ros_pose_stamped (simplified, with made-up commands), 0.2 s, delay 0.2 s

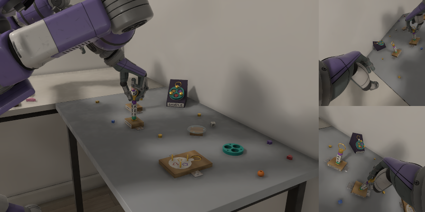R 484 -31 899, 0 0 -100, 99 -12 0, 5, tips 15 37 124, 24 56 124, 6 57 125, -10 42 56. L 450 319 1001, 0 0 -100, -92 39 0, 36, tips 15 -21 125, 24 -72 125, 6 -72 125, -10 -40 66. Base. Camera 98 -922 1214, 45 83 -34, 88 -47 0
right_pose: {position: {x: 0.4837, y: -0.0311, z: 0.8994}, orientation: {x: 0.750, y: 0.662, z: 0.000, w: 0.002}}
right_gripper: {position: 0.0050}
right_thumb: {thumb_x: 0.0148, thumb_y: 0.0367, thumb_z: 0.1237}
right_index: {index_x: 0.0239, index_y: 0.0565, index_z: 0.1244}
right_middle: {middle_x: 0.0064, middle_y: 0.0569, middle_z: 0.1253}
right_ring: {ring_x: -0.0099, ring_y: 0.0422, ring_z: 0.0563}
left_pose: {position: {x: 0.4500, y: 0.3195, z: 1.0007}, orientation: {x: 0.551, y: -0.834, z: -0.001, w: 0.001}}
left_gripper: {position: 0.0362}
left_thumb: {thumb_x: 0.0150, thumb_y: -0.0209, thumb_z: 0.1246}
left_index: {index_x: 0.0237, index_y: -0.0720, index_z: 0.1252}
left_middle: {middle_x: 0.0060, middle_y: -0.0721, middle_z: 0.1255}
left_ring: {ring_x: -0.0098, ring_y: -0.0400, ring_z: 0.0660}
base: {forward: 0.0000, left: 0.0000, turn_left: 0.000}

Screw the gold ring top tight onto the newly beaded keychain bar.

right_pose: {position: {x: 0.4835, y: -0.0291, z: 0.8996}, orientation: {x: 0.963, y: 0.270, z: -0.001, w: 0.002}}
right_gripper: {position: 0.0000}
right_thumb: {thumb_x: 0.0172, thumb_y: 0.0508, thumb_z: 0.1181}
right_index: {index_x: 0.0217, index_y: 0.0501, index_z: 0.1221}
right_middle: {middle_x: 0.0055, middle_y: 0.0488, middle_z: 0.1218}
left_pose: {position: {x: 0.4499, y: 0.3197, z: 1.0006}, orientation: {x: 0.551, y: -0.834, z: -0.001, w: 0.001}}
left_gripper: {position: 0.0366}
left_thumb: {thumb_x: 0.0151, thumb_y: -0.0215, thumb_z: 0.1247}
left_index: {index_x: 0.0237, index_y: -0.0720, index_z: 0.1253}
left_middle: {middle_x: 0.0060, middle_y: -0.0722, middle_z: 0.1254}
left_ring: {ring_x: -0.0098, ring_y: -0.0400, ring_z: 0.0661}
